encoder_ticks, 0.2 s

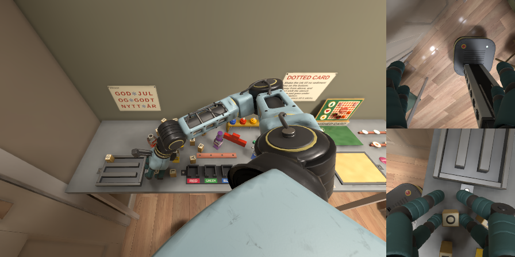R joints 60 63 -86 131 56 -57 107, 385 -116 60, 25 36 -90, 82 -57 0, 14, tips 19 -15 131, 19 15 131, -19 18 132, -19 -19 132. L joints 148 81 -117 141 119 -103 151, 282 258 297, 0 0 -100, 0 -100 0, 112, tips 19 66 131, 19 -66 131, -19 -66 131, -19 66 131. Torso joints 701. Base. Head -46 50. Camera 106 -55 596, 45 -46 -77, -71 -70 0
2725,2764,1068,3541,2691,1405,3267,14,19,-15,131,19,15,131,-19,18,132,-19,-19,132,3726,2975,722,3654,3403,880,3767,112,19,66,131,19,-66,131,-19,-66,131,-19,66,131,701,0,0,2048,1530,2617

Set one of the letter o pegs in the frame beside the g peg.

2779,2659,1116,3440,2754,1351,3277,15,19,-16,131,19,16,131,-19,14,130,-19,-14,131,3726,2974,722,3653,3402,880,3766,112,19,66,131,19,-66,131,-19,-66,131,-19,66,131,701,0,0,2048,1531,2617
